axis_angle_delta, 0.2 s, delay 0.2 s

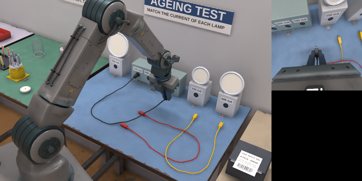R 637 103 85, 33 8 -94, 26 -96 1, 12. Base. Camera -138 -690 843, 51 66 -55, 80 -60 2

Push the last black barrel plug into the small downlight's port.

position: 6.2 -5.6 -1.5; rotation: 0.01 -0.03 1.00 3.8; gripper: 0.0
base: 0.0 0.0 0.0
